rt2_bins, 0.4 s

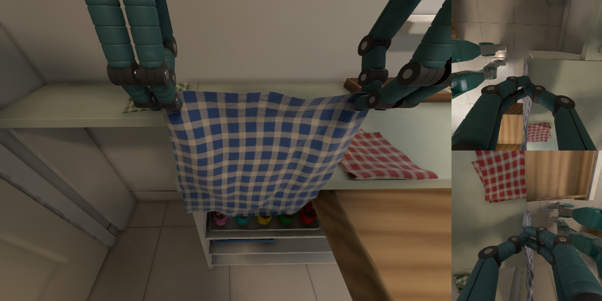R 364 -161 960, 3 0 -100, -100 0 -3, 0, tips 0 -5 143, 12 4 145, -12 5 145. L 363 67 959, 1 1 -100, 100 0 1, 0, tips 0 4 142, 12 -3 145, -12 -4 145. Base. Head 0 44. Camera 190 0 1045, 72 0 -69, 0 -100 0

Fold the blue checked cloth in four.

0 153 127 134 128 124 128 255 128 128 128 128 128 128 128 128 128 153 128 134 128 123 128 255 128 128 128 128 128 128 128 128 128 128 128 128 128 128
